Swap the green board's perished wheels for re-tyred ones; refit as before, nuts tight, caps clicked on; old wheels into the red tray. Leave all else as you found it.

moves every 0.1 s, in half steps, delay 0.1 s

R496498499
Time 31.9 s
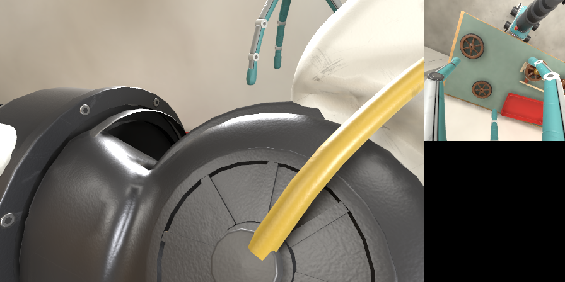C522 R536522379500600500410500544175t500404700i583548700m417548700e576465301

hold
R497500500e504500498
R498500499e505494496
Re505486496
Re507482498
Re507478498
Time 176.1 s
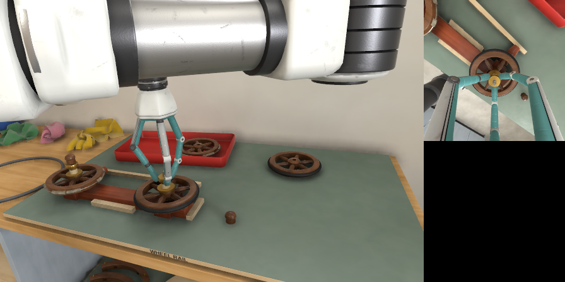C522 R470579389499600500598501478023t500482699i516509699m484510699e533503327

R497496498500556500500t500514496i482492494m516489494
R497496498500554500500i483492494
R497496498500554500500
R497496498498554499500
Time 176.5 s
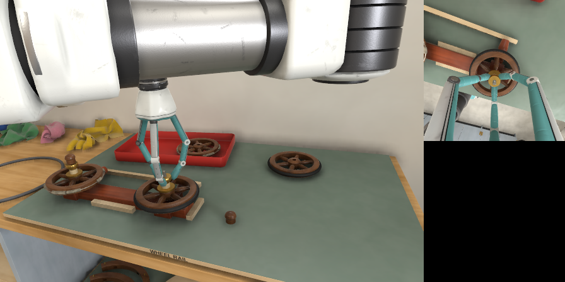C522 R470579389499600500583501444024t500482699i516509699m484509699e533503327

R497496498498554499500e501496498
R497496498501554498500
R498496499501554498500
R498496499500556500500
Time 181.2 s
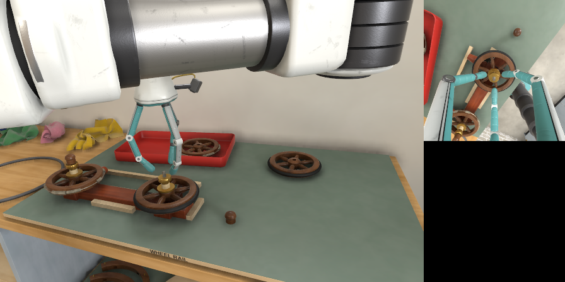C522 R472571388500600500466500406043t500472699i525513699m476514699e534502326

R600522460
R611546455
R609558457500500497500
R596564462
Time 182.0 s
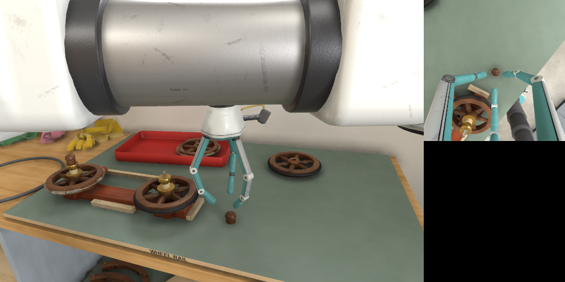C522 R504587376500600500466500406043t500472699i524514699m476514699e538506295

hold
hold
R497498498
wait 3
R497516498e498492499
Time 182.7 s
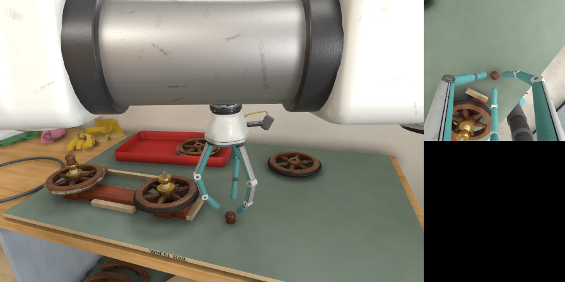C522 R505589376500600500466500406043t500472699i524514699m476514699e538505294

R497536498
R497544498
R497542498
R498524499
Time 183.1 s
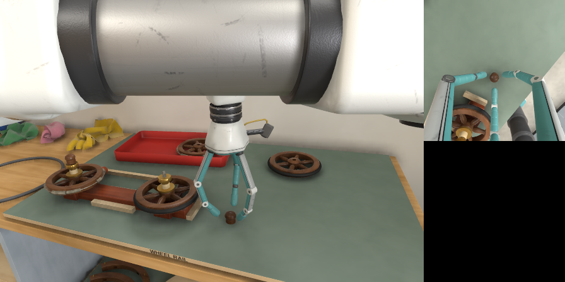C522 R505594375500600500466500406043t500472699i524514699m476514699e538505295

hold
hold
hold
Rt500505500i495497500m504497500
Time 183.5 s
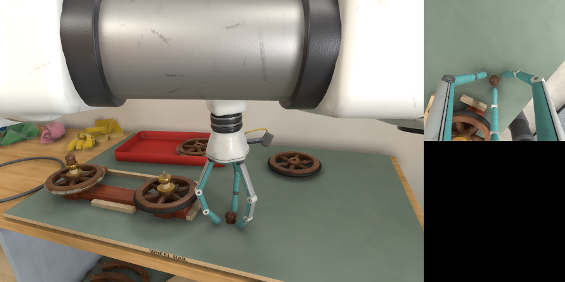C522 R505597375500600500466500406043t500472699i524514699m476514699e538506295

Rt500511500i490494500m509494500
Rt500511500i490494500m510494500
Rt500501500i498499500m502499500
Rt500506498i492495497m508496497
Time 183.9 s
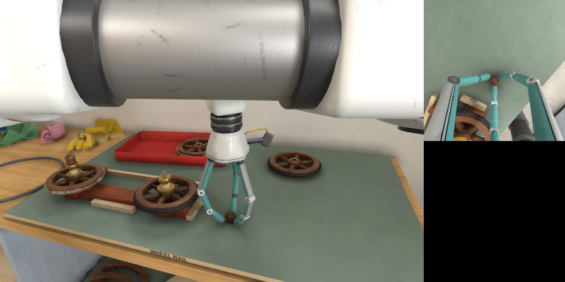C522 R505597375500600500466500406022t500483699i515509699m485509699e538506295

Rt500504500i497498500m503498500
Rt500505499i494496499m506497499
Rt500508497i489494496m511494496
Rt500512495i484491493m516490493
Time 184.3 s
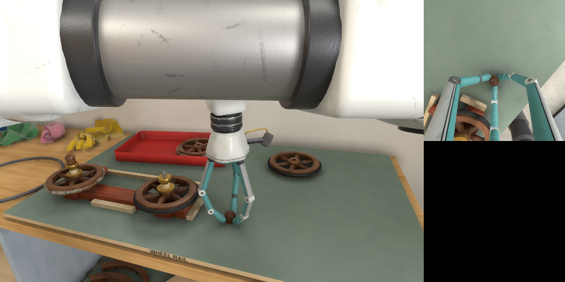C522 R505597375500600500466500406018t500484699i513507699m487508699e538506295

hold
R496494499
R496488499t500510497
R489468502
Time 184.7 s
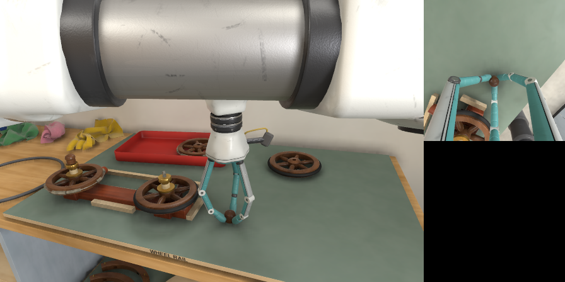C522 R505597375500600500466500406016t500485698i512507698m487507698e538506295

R476436509
R451412519
R427402528
R405408534
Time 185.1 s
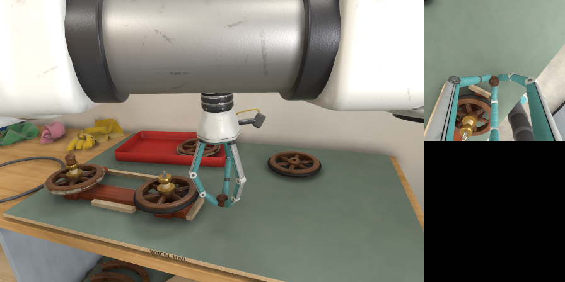C522 R500586377500600500466501406016t500485698i512507698m487507698e538504297

R393418540e493478592
R390430540
R394444538
R410462533
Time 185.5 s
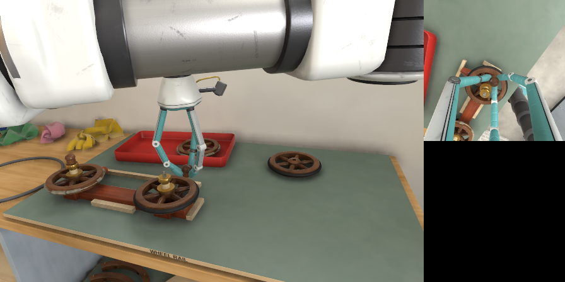C522 R479570386501600500466500406016t500485698i512507698m487507698e536500318

R435482524
R460496513
R479500504
hold
